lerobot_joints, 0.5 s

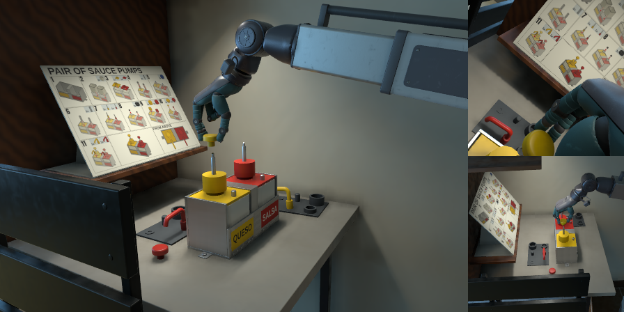R joints 10 102 144 1 -65 -2, 764 -108 259, 1 -1 -100, 99 -14 1, 28, tips 15 24 122, 24 68 123, 6 67 123, -8 28 65, -17 31 57. Torso joints 705. Base. Camera 385 603 388, 40 -89 -22, -91 -41 -3
{"j1.pos": 10.0, "j2.pos": 102.3, "j3.pos": 144.3, "j4.pos": 0.9, "j5.pos": -64.7, "j6.pos": -2.5, "grip.pos": 30, "thumb_x.pos": 15.4, "thumb_y.pos": 24.3, "thumb_z.pos": 121.9, "index_x.pos": 24.0, "index_y.pos": 67.8, "index_z.pos": 123.0, "middle_x.pos": 6.5, "middle_y.pos": 66.7, "middle_z.pos": 122.9, "ring_x.pos": -7.9, "ring_y.pos": 28.3, "ring_z.pos": 64.7, "little_x.pos": -16.9, "little_y.pos": 30.9, "little_z.pos": 56.9, "t1.pos": 705.1, "forward.pos": 0.0, "left.pos": 0.0, "turn_left.pos": 0.0}

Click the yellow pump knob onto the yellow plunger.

{"j1.pos": 9.9, "j2.pos": 102.2, "j3.pos": 143.3, "j4.pos": 1.1, "j5.pos": -64.7, "j6.pos": -2.4, "grip.pos": 14, "thumb_x.pos": 17.0, "thumb_y.pos": 40.7, "thumb_z.pos": 117.3, "index_x.pos": 23.0, "index_y.pos": 58.6, "index_z.pos": 121.2, "middle_x.pos": 6.3, "middle_y.pos": 60.0, "middle_z.pos": 120.8, "ring_x.pos": -8.1, "ring_y.pos": 28.4, "ring_z.pos": 63.1, "little_x.pos": -16.1, "little_y.pos": 30.8, "little_z.pos": 58.2, "t1.pos": 705.1, "forward.pos": 0.1, "left.pos": 0.0, "turn_left.pos": 0.0}
